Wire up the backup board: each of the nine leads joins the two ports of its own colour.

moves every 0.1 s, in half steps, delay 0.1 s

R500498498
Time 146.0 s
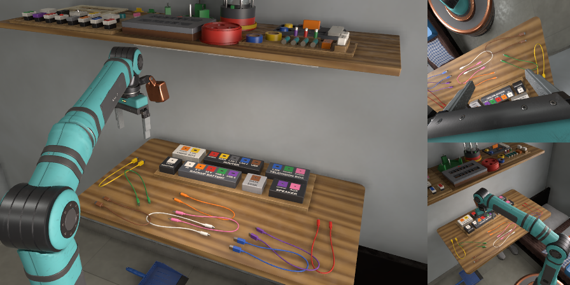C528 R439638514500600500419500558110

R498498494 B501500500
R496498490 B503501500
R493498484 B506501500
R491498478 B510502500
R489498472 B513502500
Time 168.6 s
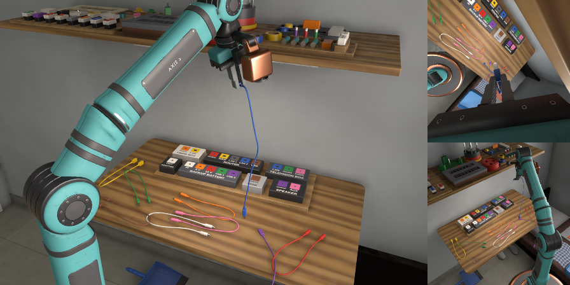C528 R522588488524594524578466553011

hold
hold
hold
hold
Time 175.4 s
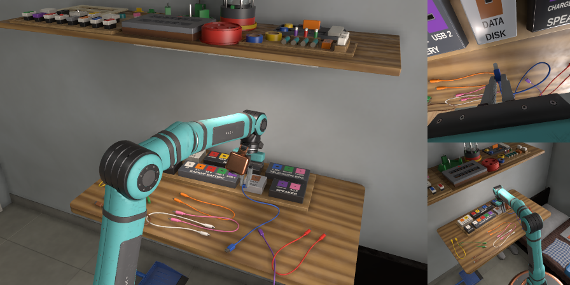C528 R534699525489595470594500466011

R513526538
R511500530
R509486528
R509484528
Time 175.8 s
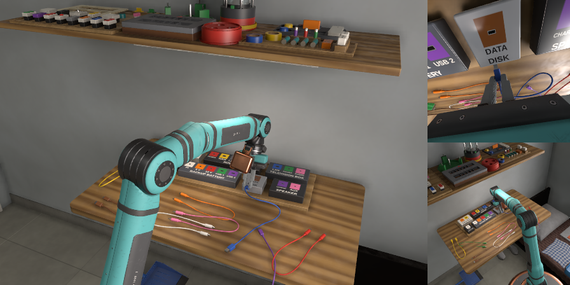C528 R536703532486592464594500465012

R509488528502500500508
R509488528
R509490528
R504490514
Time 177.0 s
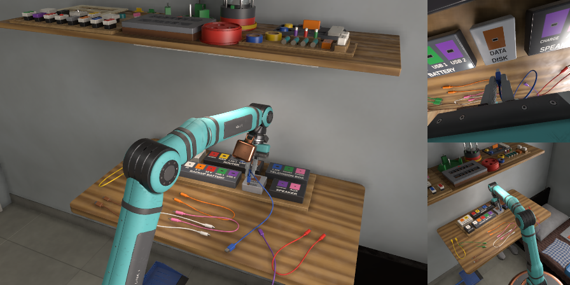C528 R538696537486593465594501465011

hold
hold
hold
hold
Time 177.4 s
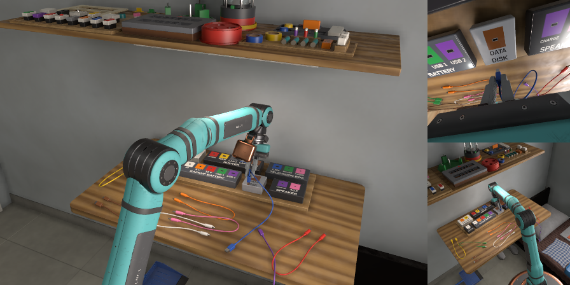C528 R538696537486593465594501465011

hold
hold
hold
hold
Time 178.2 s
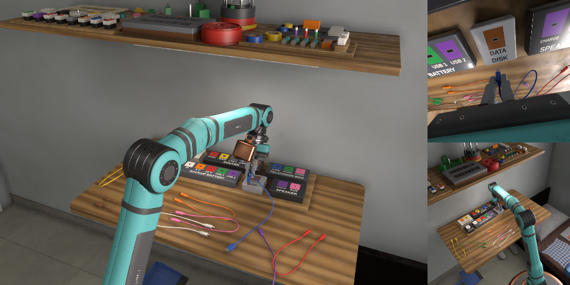C528 R538696537486593465594501465011

R496474512536440493500
R499470520546422494500
R501470532548408500500
R504470546544400502500
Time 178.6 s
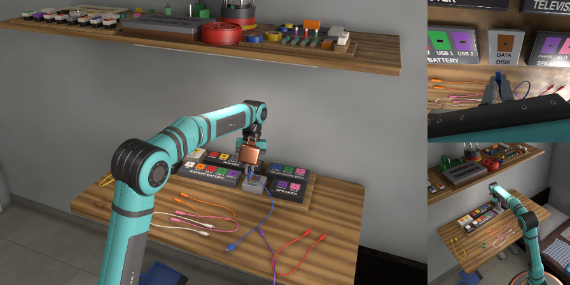C528 R538693539498598481600501498010

R504478572528396505500
R505486600514394502500
R502496628498394494500
R499502644488394486500
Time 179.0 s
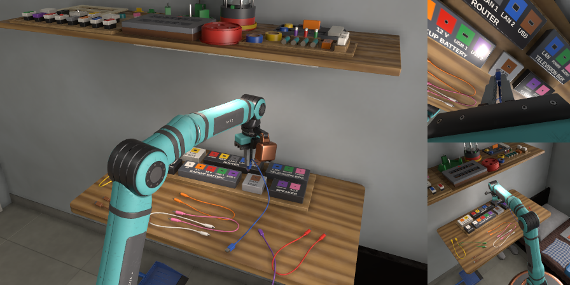C528 R539690551502600497584500555010

R495510644485404482500
R493518632487418480500
R494528602494444486500
R496532572498468490500
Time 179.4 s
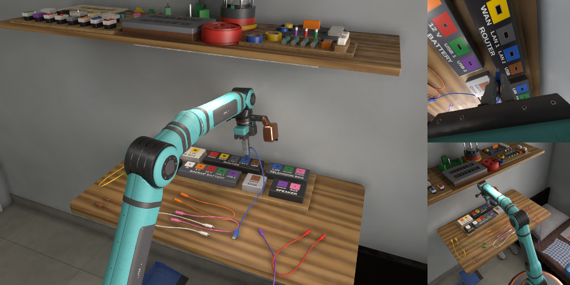C528 R539692575514599492544501590010

R497524540500486496500
R501512518
hold
R500498498
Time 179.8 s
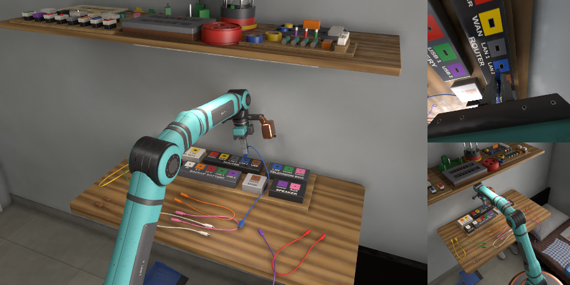C528 R538696582518598493534500594010

hold
hold
hold
hold
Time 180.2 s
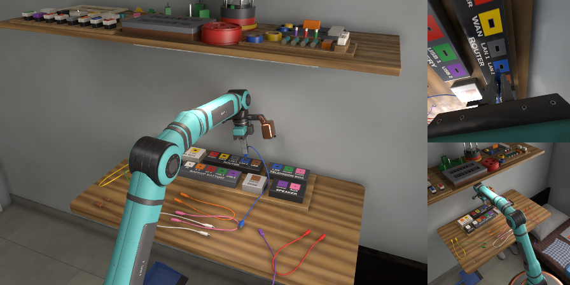C528 R538696582518598493535500594010

hold
hold
hold
hold
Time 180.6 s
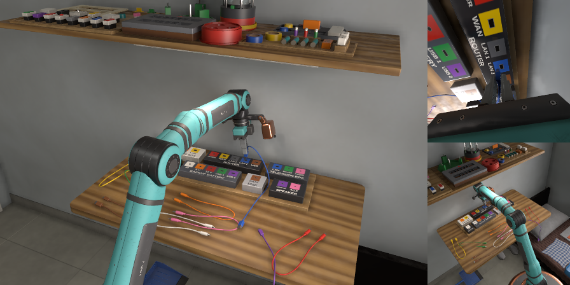C528 R538696582518598493535500594010

hold
R502506506500500498500
R502514514500502496500
R503520516
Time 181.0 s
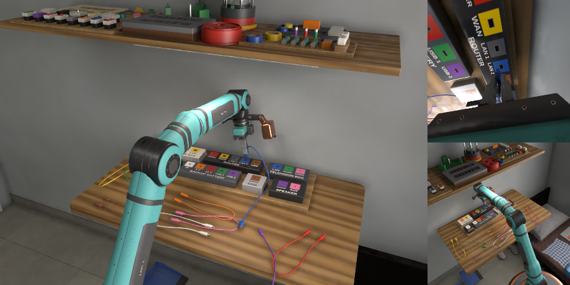C528 R538697583518598493535500594010

R502518510500500496500
R504512500
R504506496500500496500
R502504496496500488500
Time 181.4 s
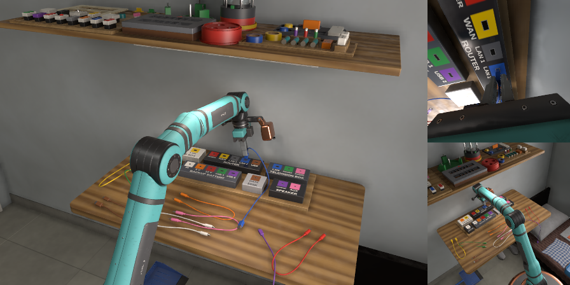C528 R539700585520598493535499594010

R498506498489500478500
R496516500489500476500
R496524498493500482500
R500532498498500494500
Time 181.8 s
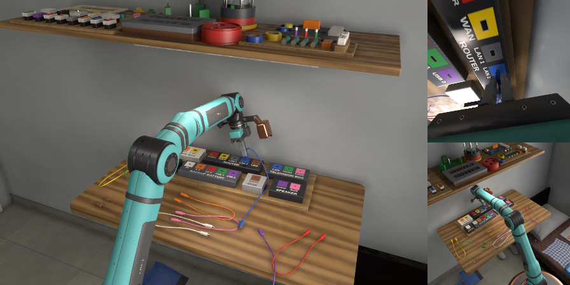C528 R538701585531595489535500594010

R502536496
R504536496
R504526496
R502514496
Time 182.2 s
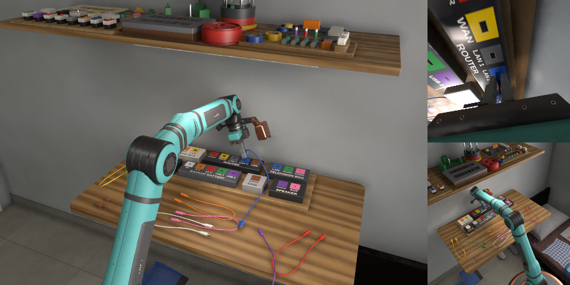C528 R538702585532594489535499594010

R500500498498502500500
R500498498
hold
hold
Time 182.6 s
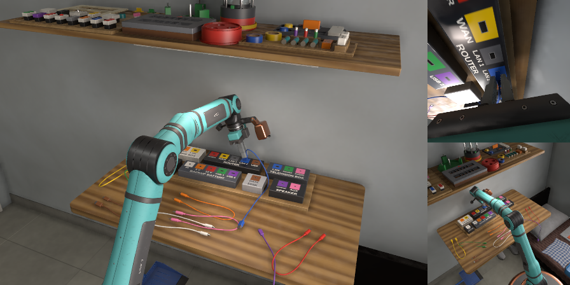C528 R538702585532594488535500594010

hold
hold
hold
hold
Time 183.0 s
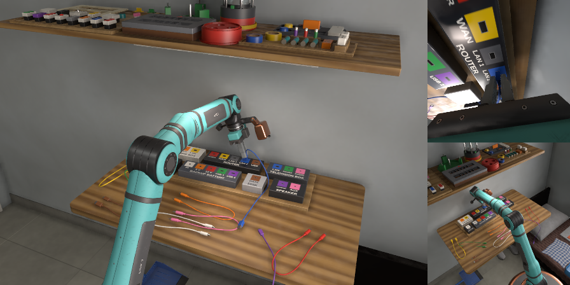C528 R538702585532594488535500594010

hold
hold
hold
hold
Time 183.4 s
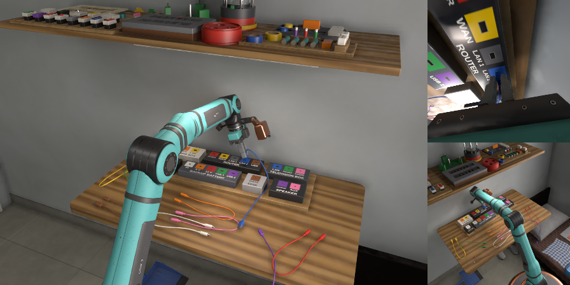C528 R538702585532594488535500594010

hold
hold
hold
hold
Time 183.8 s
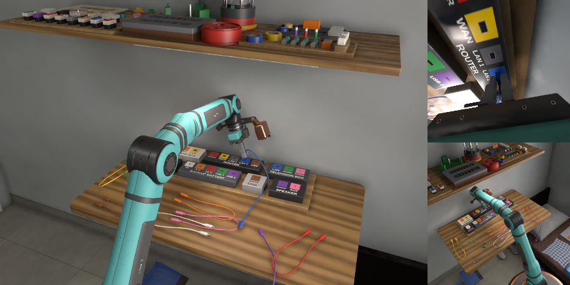C528 R538702585532594488535500594010

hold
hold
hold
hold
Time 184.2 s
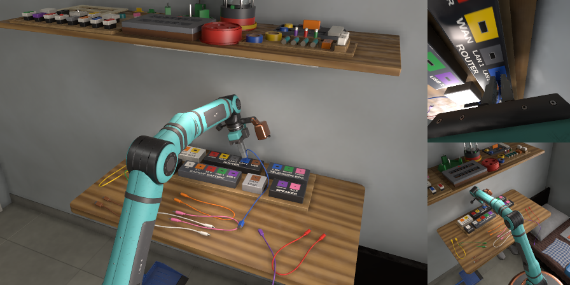C528 R538702585532594488535500594010

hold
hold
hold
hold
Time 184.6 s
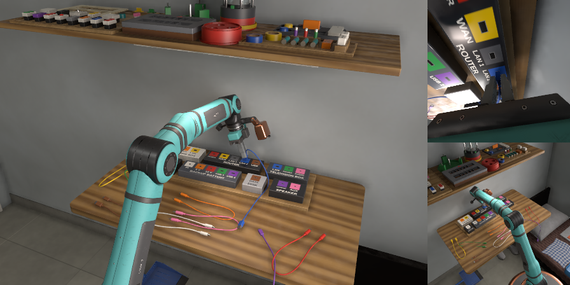C528 R538702585532594488535500594010

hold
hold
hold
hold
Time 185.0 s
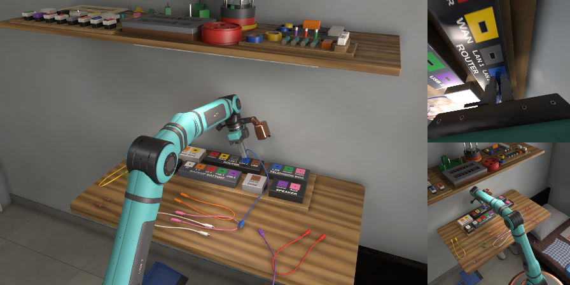C528 R538702585532594488535500594010

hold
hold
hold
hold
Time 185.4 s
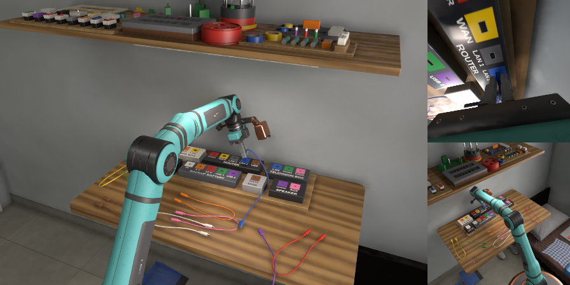C528 R538702585532594488535500594010

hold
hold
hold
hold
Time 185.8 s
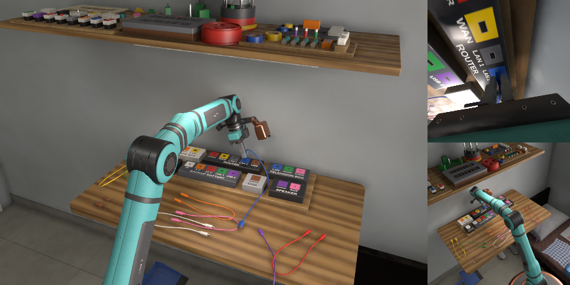C528 R538702585532594488535500594010

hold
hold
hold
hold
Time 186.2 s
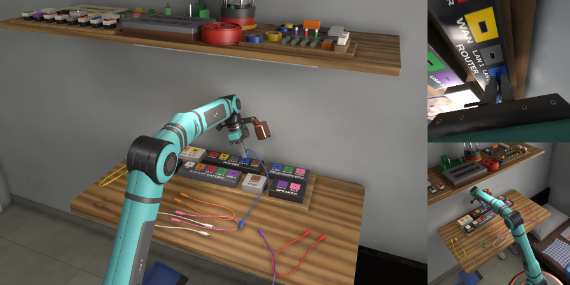C528 R538702585532594488535500594010

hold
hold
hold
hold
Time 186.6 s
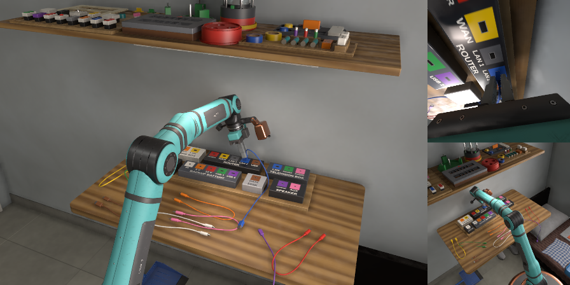C528 R538702585532594488535500594010

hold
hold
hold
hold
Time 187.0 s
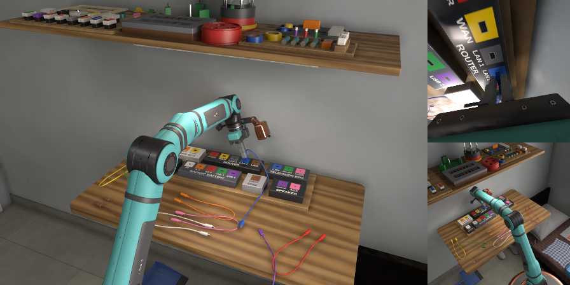C528 R538702585532594488535500594010

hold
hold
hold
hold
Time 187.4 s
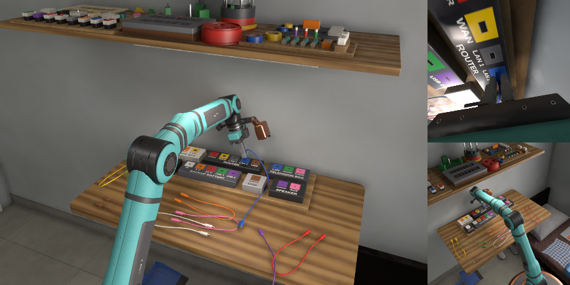C528 R538702585532594488535500594010

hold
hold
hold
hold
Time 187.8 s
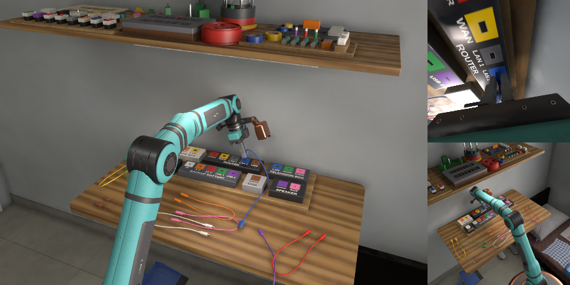C528 R538702585532594488535500594010

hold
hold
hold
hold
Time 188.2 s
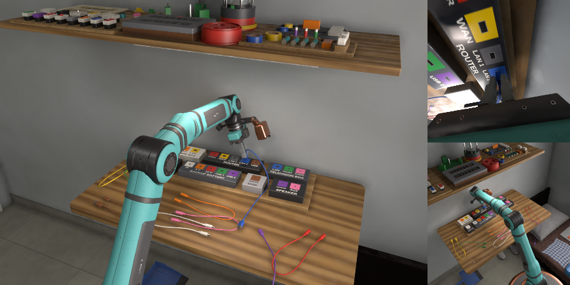C528 R538702585532594488535500594010

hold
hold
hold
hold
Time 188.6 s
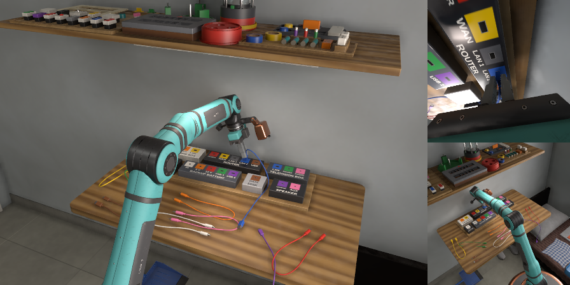C528 R538702585532594488535500594010

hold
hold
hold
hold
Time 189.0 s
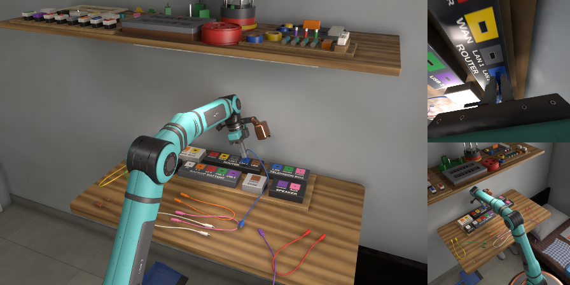C528 R538702585532594488535500594010

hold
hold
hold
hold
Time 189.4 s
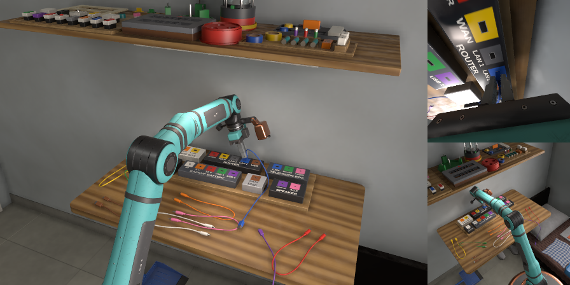C528 R538702585532594488535500594010

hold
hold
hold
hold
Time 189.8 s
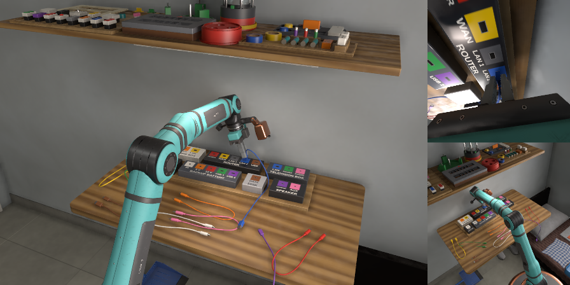C528 R538702585532594488535500594010

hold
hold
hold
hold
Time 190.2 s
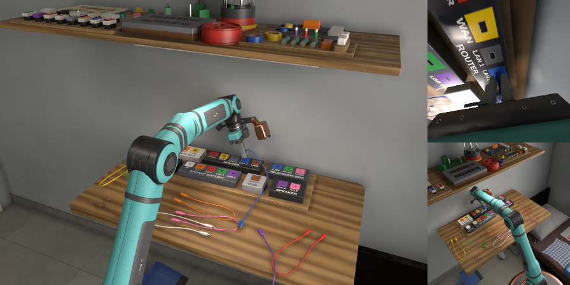C528 R538702585532594488535500594010

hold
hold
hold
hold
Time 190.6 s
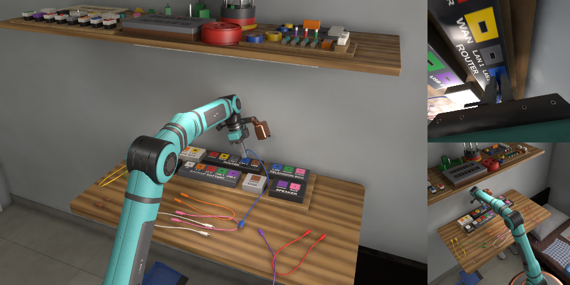C528 R538702585532594488535500594010

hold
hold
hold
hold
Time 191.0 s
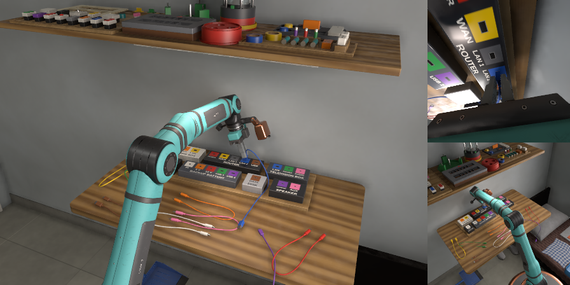C528 R538702585532594488535500594010

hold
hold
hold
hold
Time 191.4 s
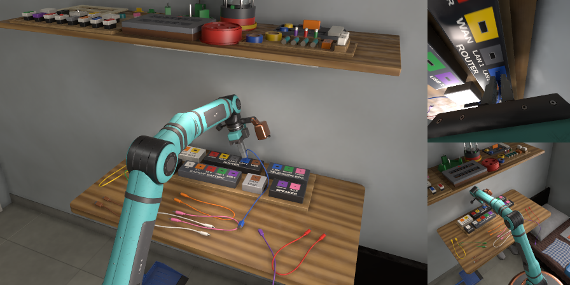C528 R538702585532594488535500594010

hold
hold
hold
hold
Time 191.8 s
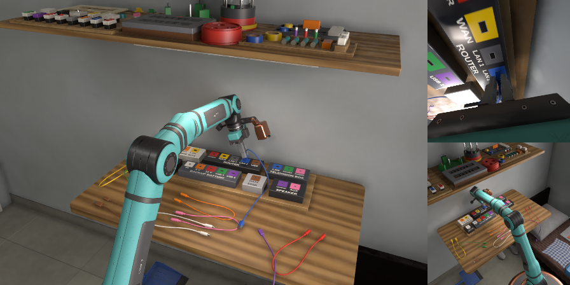C528 R538702585532594488535500594010

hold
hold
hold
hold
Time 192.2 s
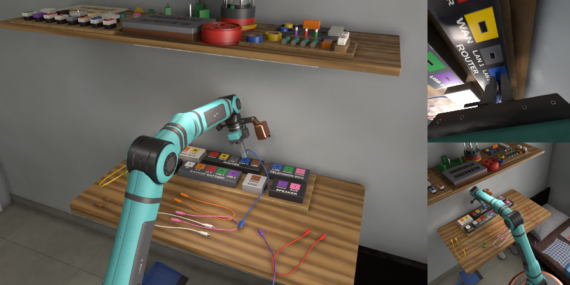C528 R538702585532594488535500594010

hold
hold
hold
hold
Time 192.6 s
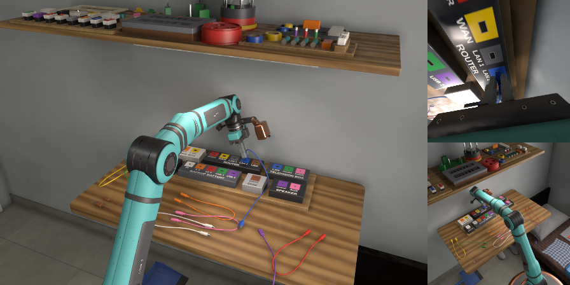C528 R538702585532594488535500594010

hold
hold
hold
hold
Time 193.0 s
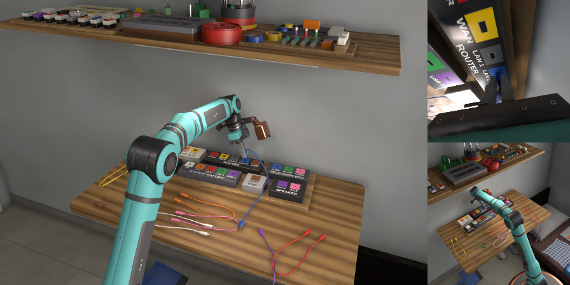C528 R538702585532594488535500594010

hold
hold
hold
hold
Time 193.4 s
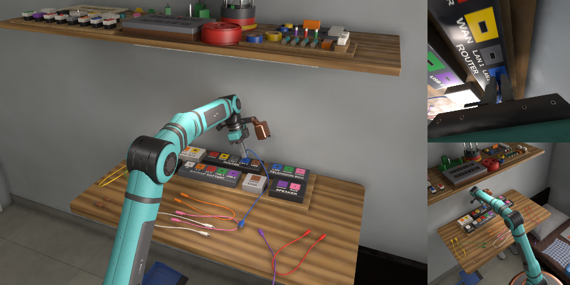C528 R538702585532594488535500594010

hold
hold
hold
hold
